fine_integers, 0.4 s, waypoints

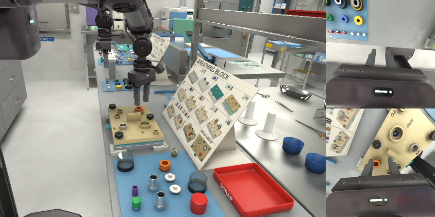R 474 10 970, 0 0 -100, -78 -62 0, 41. L 367 390 1021, 0 0 -100, 0 -100 0, 27. Base. Camera 297 -837 1321, 27 87 -40, 96 -28 6
47434,1041,97049,-28258,13644,-41,4118,36747,38961,102114,31406,33,58,2681,0,0,0

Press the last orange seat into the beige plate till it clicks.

48153,-10238,95711,-29009,12005,-52,4604,36765,38830,102129,31419,29,59,2681,4,-8,-3
